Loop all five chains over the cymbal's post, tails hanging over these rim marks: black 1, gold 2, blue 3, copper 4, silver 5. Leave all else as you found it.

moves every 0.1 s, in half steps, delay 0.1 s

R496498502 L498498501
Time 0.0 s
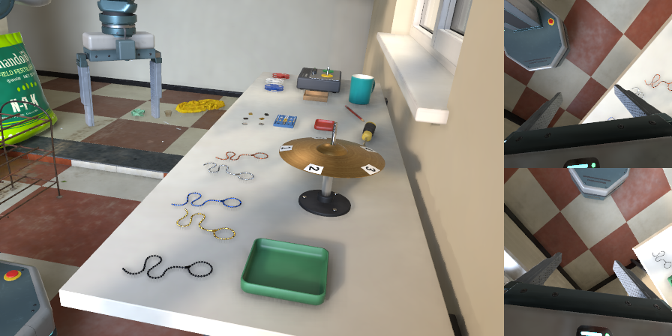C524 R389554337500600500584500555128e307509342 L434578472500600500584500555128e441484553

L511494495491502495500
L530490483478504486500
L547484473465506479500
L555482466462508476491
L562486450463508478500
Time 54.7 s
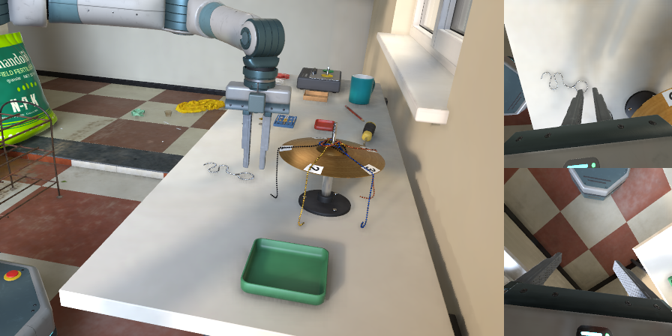C524 R389554337500600500584500555128e307509342 L503600469500600500599500488023e455527539

L498530505
L499516503497500499500
L498506501
hold
L498498501500500500477
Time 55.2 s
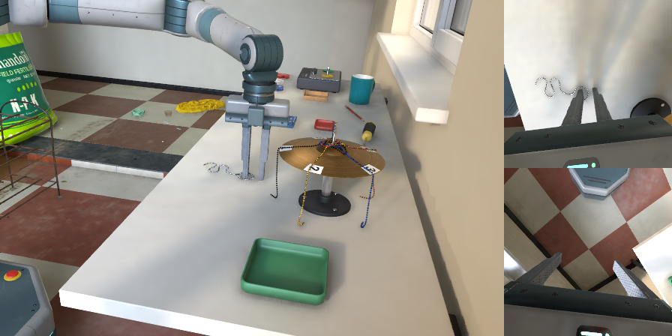C524 R389554337500600500584500555128e307509342 L503606471500600500599500488023e454528540

hold
hold
hold
L498492501
L500460500500504500500
L501422502500510500500
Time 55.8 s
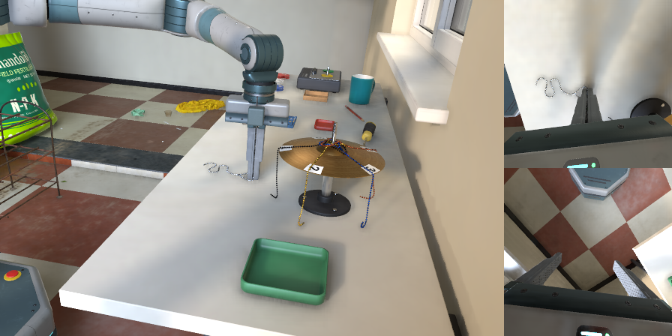C524 R389554337500600500584501555128e307509342 L503606471500600500599500488001e455528540

L505398502499522498500
L508394503499532498500
L512400503502538499500
L512402503502540499500
L512402503502540499500
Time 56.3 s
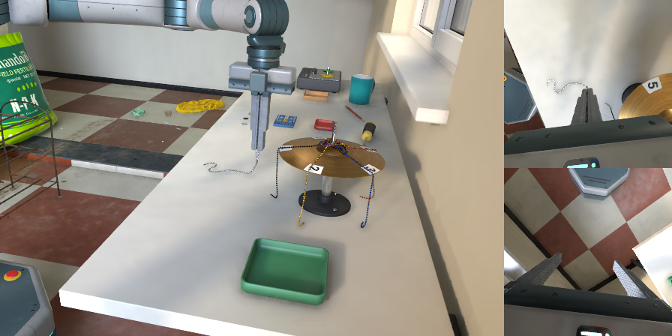C524 R389554337500600500584500555128e307509342 L505587471501600499596499472001e455524541

L512400505500540500500
L512400505500540500500
L513402505500540500500
Re506500504 L512404503502540499500e513478463
L512408503502536499500
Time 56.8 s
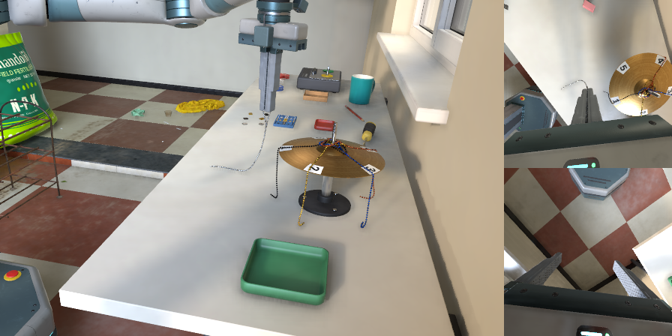C524 R389554337500600500584501555128e307509342 L509565472500600499582499443001e456522536

L506434504502526499500
L502466504
hold
hold
hold
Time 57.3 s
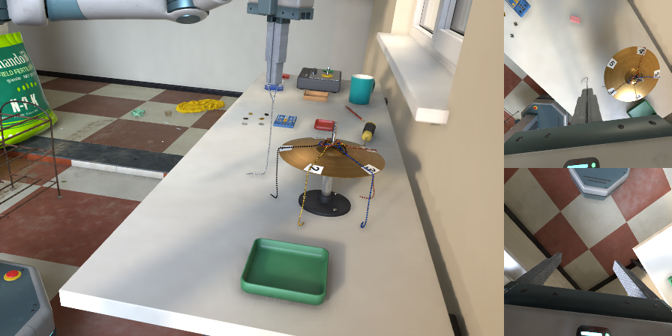C524 R389554337500600500584501555128e307509342 L511553472500600500571500430001e458518531

hold
hold
hold
hold
hold
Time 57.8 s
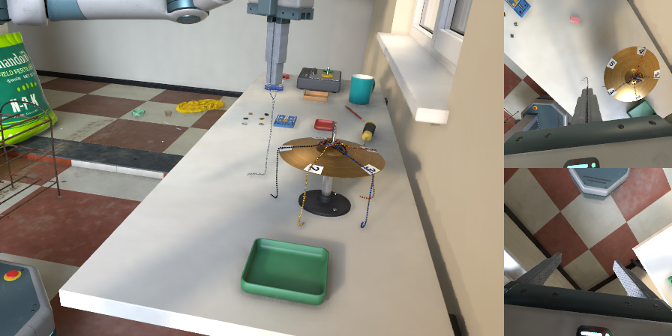C524 R389554337500600500584501555128e307509342 L511553472500600500571500430001e458518531

hold
hold
hold
hold
hold
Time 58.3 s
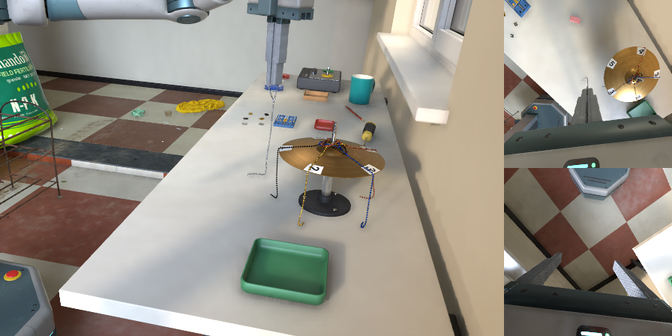C524 R389554337500600500584501555128e307509342 L511553472500600500571500430001e458518531

hold
hold
hold
hold
hold
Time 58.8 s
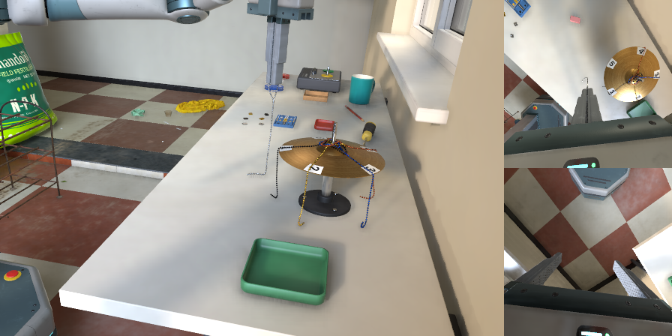C524 R389554337500600500584501555128e307509342 L511553472500600500571500430001e458518531

hold
hold
hold
hold
hold
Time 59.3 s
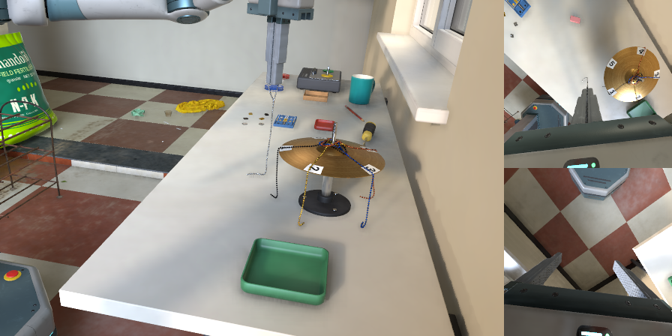C524 R389554337500600500584501555128e307509342 L511553472500600500571500430001e458518531

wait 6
L515472504499512498500
L535450507499524498500e507476465
L554436509499534498500e509458451
L568440516501538497500e512448438
L579450515501542497500e513446422
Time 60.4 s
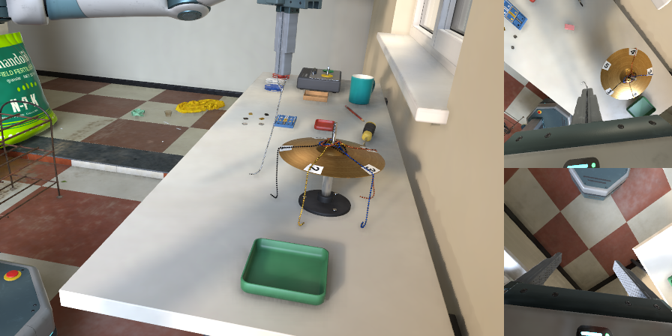C524 R389554337500600500584501555128e307509342 L516547473501600499563499422001e459515527

L585466510501544497500
L574482493501542497500
L552494466503540496500
L526508449503538496500
L510526448503534496500
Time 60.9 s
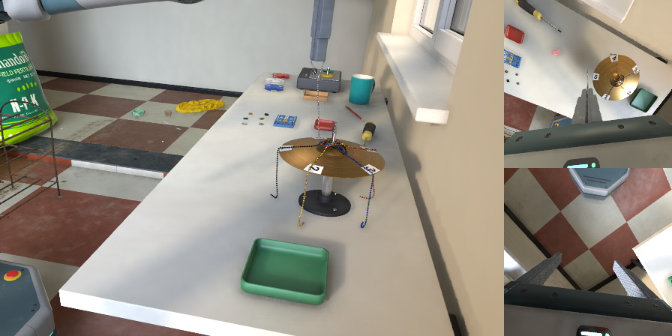C524 R389554337499600500584501555128e307509342 L533541473500600499535499406001e461504508

L501546457501530497500
L499558462498526496500
L497560457497520490500
L497556444494512483500
L498548432493506481500
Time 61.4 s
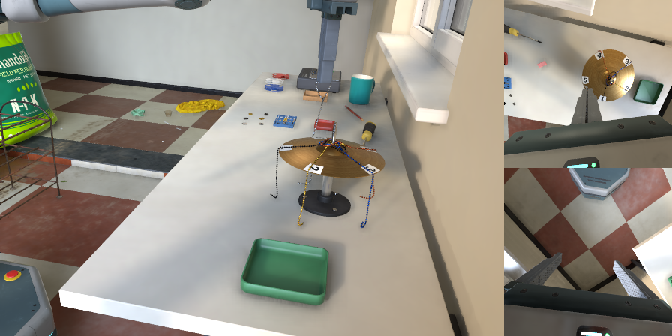C524 R389554337500600500583501555128e307509342 L535551463502600499514499401001e462509503

L502540432492502484500
L509530437495500489500
L514522446
L513514454
L508506458
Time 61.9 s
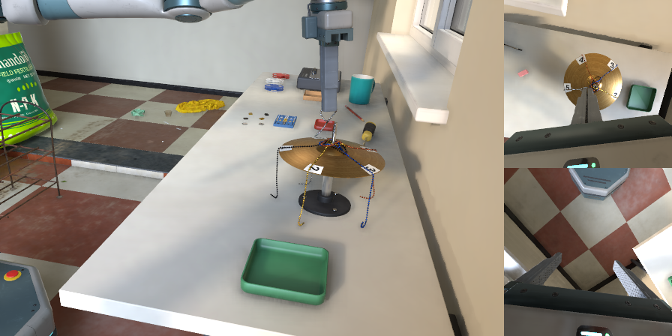C524 R389554337500600500584500555128e307509341 L537560448513599495511494401001e462515502

L505502460
L501500462
L498506468
L492514479e497502481
L490518489
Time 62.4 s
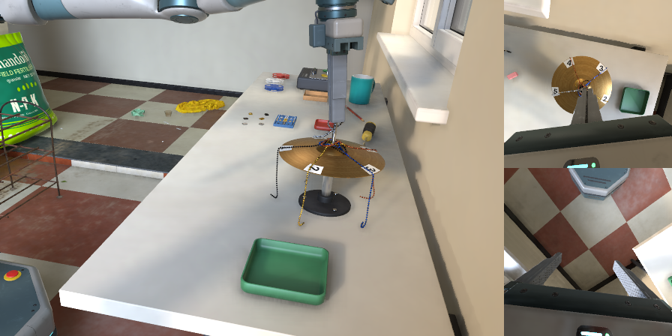C524 R389554337500600500583501555128e307509342 L538562440513599495511494401001e462514491

hold
hold
L496498500
hold
hold
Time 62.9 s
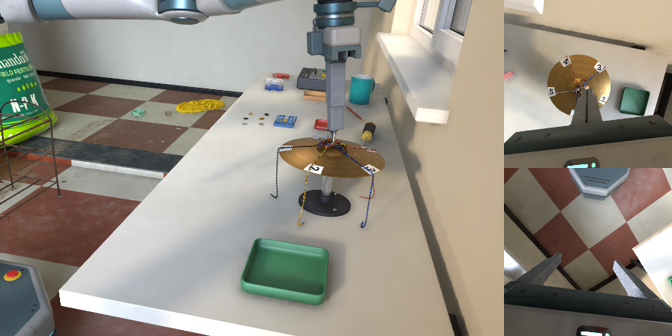C524 R389554337500600500584501555128e307509342 L538564438513599495511494401001e462515492

hold
hold
hold
L496496502
hold
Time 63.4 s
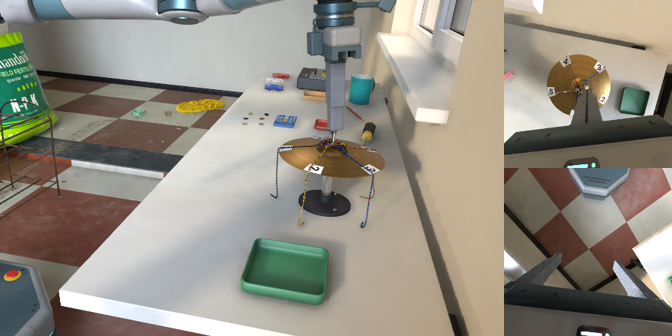C524 R389554337500600500584501555128e307509342 L538564438513599495511494401001e462515492

hold
hold
hold
L496496502
L496496502500500500512
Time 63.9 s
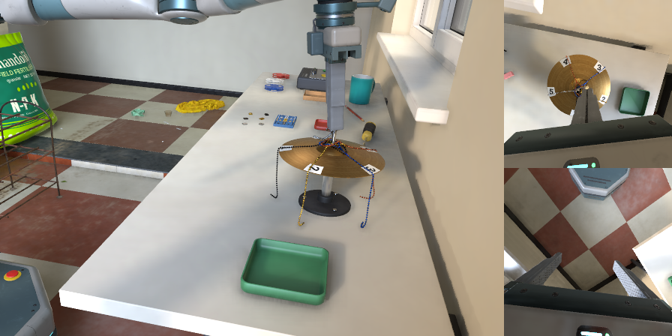C524 R389554337500600500584501555128e307509342 L538564438513599495511494401001e462515492

hold
hold
hold
L494492501
L492472502
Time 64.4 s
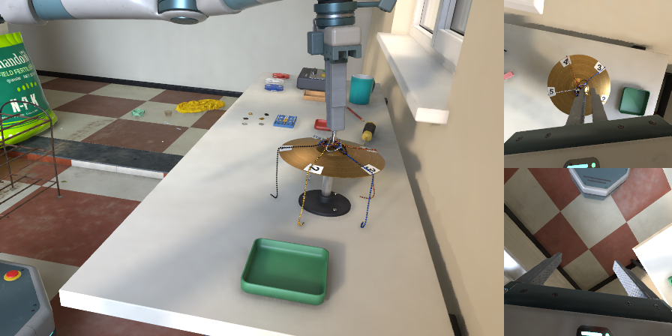C524 R389554337500600500584501555128e307509342 L538564438513599495511494401013e462515492

L487448509
L475434526
L462430545
L450436567501500502500
L441442580502500504540
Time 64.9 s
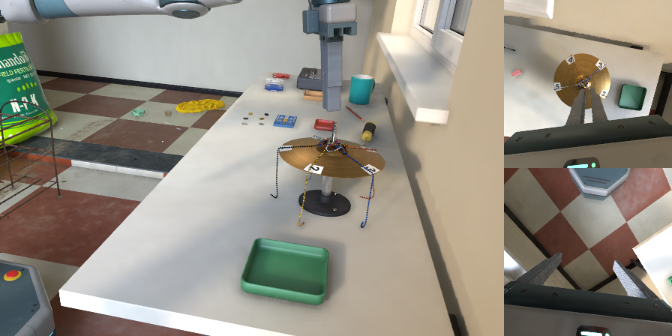C524 R389554337500600500584500555128e307509342 L534555442513599495511494401013e462512498

L437450589501500506540
L434458592501500506540
L432464593501500506540
L436470587503500505540e482502587
L454480560502500504535
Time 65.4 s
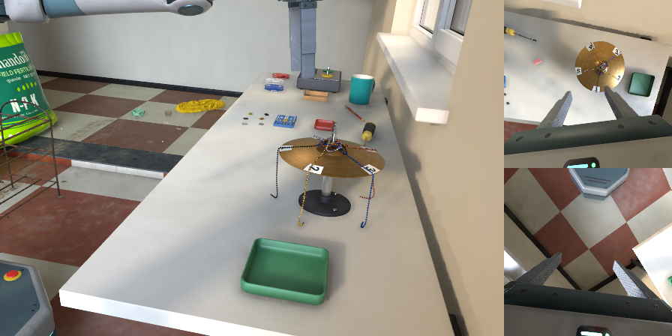C524 R389554337499600500584500555128e307509342 L522544460511599496511495401093e460512520

hold
L490496507
hold
hold
hold
